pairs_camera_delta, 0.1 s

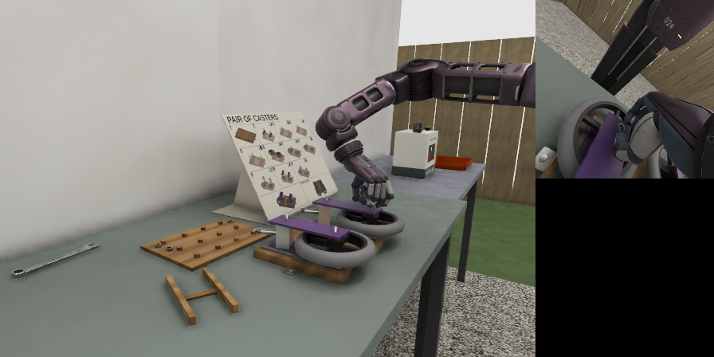R 225 62 810, -1 98 21, 75 14 -64, 11, tips 15 23 90, 14 56 92, 5 37 62, -8 34 56, -18 33 50. Base. Camera 307, 1 -98 -21

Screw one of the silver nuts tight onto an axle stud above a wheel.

position x=+0 y=+0 z=+0 rotation rx=+0.2 ry=+0.1 rz=+0.0 grip=-4 thumb thumb_x=+0 thumb_y=+5 thumb_z=+0 index index_x=+1 index_y=-5 index_z=+0 middle middle_x=+0 middle_y=+0 middle_z=+0 ring ring_x=+0 ring_y=+0 ring_z=+0 little little_x=-1 little_y=+0 little_z=-1 | base forward=+0 left=+0 turn_left=+0.0
